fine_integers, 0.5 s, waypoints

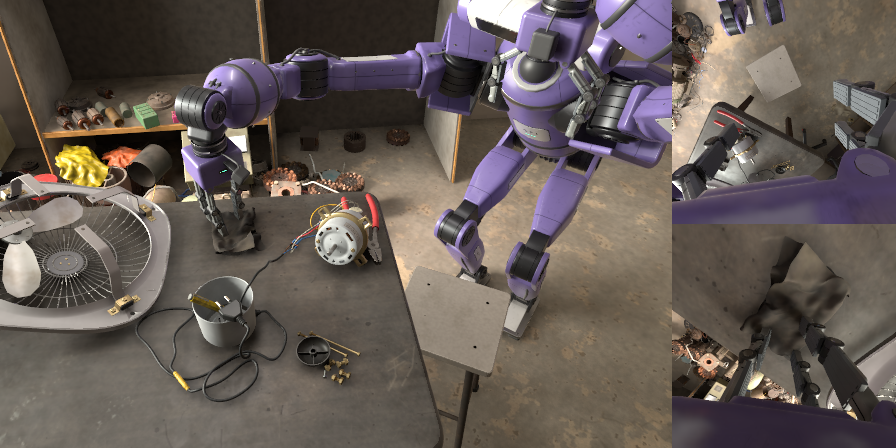R 778 -369 743, -3 1 -100, 96 -27 -3, 40. L 479 93 1006, 0 0 -100, 0 100 0, 128. Camera 1259 302 1433, -58 -46 -67, -62 78 0
77842,-36909,74331,-24783,-18887,325,3951,47856,9273,100609,-4,31410,-12,12800

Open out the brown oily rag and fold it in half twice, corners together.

77249,-36725,73833,-24795,-18893,312,5173,47945,9255,100573,2,31415,-7,12800
